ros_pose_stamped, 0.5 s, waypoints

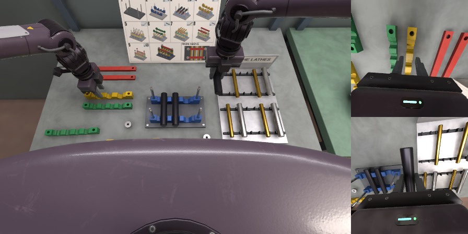R 485 -153 157, 0 0 -100, 0 -100 0, 27. L 482 327 49, 0 -1 -100, 100 1 0, 32. Base. Head 0 68. Camera 115 1 664, 37 0 -93, 0 -100 0
right_pose: {position: {x: 0.4854, y: -0.1534, z: 0.1566}, orientation: {x: 1.000, y: 0.002, z: 0.002, w: 0.001}}
right_gripper: {position: 0.0274}
left_pose: {position: {x: 0.4818, y: 0.3270, z: 0.0491}, orientation: {x: 0.704, y: 0.710, z: -0.003, w: 0.001}}
left_gripper: {position: 0.0318}
base: {forward: 0.0000, left: 0.0000, turn_left: 0.000}
head: {pan: -0.001, tilt: 1.185}

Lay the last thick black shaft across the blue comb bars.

right_pose: {position: {x: 0.4144, y: -0.0591, z: 0.1589}, orientation: {x: 1.000, y: 0.002, z: 0.000, w: -0.003}}
right_gripper: {position: 0.0000}
left_pose: {position: {x: 0.4819, y: 0.3273, z: 0.0488}, orientation: {x: 0.705, y: 0.710, z: -0.001, w: 0.001}}
base: {forward: 0.0000, left: 0.0001, turn_left: 0.000}
head: {pan: -0.001, tilt: 1.182}
